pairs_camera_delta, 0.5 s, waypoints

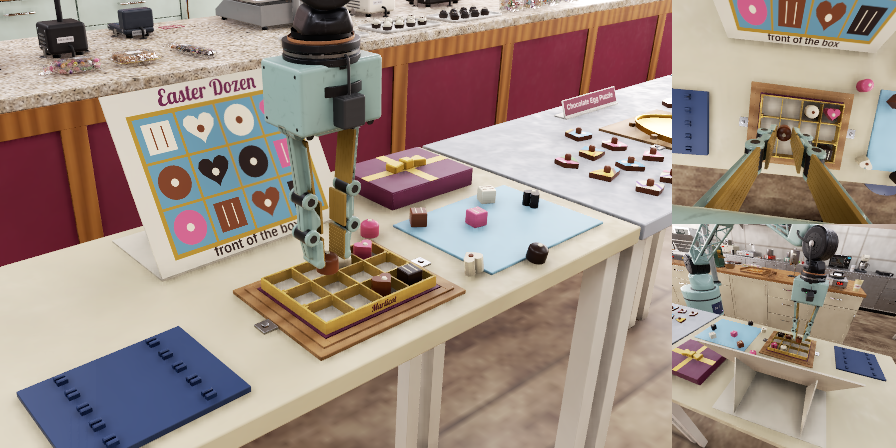R -12 24 924, 2 90 43, 79 -28 54, 29. Base. Camera 503, 0 -91 -42

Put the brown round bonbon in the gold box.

position x=-25 y=+15 z=-14 rotation rx=-0.5 ry=-1.1 rz=+0.7 grip=-1 | base forward=+0 left=+0 turn_left=+0.0
